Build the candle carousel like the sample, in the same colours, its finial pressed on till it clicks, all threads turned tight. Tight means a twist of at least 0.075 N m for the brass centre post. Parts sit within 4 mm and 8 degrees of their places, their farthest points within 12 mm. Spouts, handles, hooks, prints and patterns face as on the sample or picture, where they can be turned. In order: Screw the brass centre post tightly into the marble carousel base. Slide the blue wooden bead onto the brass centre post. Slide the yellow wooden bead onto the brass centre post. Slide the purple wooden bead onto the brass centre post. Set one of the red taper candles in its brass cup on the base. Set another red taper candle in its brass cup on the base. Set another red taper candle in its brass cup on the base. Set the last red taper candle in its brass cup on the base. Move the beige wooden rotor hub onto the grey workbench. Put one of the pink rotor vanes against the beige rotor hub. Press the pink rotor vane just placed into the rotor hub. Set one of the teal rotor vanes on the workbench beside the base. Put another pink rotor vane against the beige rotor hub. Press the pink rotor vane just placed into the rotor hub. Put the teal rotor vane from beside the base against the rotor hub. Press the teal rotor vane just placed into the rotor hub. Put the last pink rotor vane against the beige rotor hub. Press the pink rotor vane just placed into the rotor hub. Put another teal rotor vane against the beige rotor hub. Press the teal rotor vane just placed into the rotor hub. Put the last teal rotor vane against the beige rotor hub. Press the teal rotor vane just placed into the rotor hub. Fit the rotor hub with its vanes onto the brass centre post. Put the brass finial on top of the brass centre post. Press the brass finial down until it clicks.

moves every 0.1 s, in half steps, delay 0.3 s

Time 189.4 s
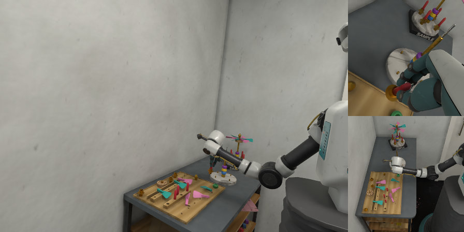C506 R570601545491599512554495584003t515537624i524556626m506554626r490543556l478542551e619579468

R526500536500540500500
R526500536500540500500
R524504532500536500500
R520508530500534500500
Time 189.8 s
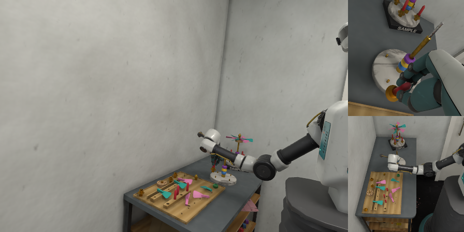C506 R575601553495599515576494565003t515537624i524556626m506554626r490543556l478542551e615573475

R515510523500526500500
R512512514500518500500
R508510505500510500500
R504504499
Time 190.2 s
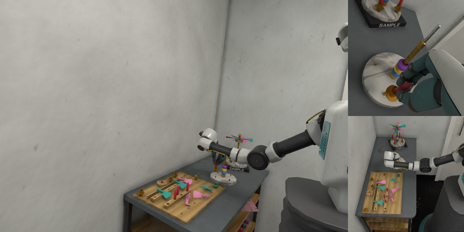C506 R580603561499599515591495542003t515537624i524556626m506554626r490543556l478542551e609563481

R502500496
hold
hold
hold
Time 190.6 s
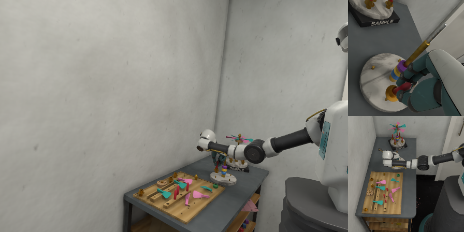C506 R581606564500599515594495533003t515537624i524556626m506554626r490543556l478542551e607558484

R500506500492500498500
R498516504485500495500
R499516503486500497500
R501512497
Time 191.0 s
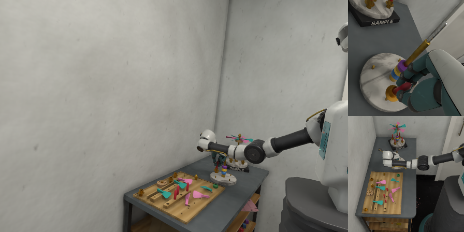C506 R581606564501599514594495533003t515537624i524556626m506554626r490543556l478542551e607559484

hold
R501496494500500500500
hold
hold
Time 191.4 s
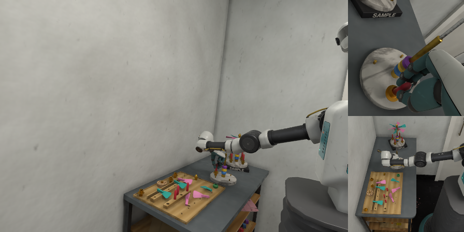C506 R581611564502600506594496534003t515537624i524556626m506554626r490543556l478542551e601548487

R504496495
Rt501510497m500495497
R504496495
R504496495
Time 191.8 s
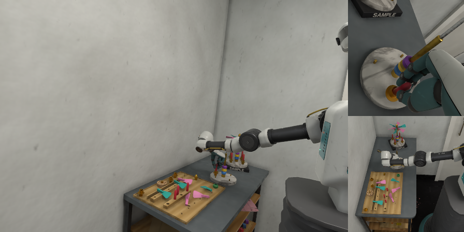C506 R581610564502600506594496534003t515537624i524556626m506554626r490543556l478542551e600546487

R504500495
R504502495
R503504493e487472509
R503506493e484458508
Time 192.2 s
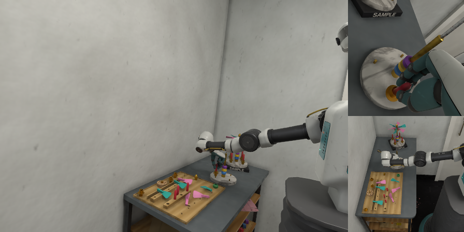C506 R581611564502600506594496534003t516537624i524555626m506554626r490543556l478542551e600546487

R503502493e488466508
Re498490504
hold
hold
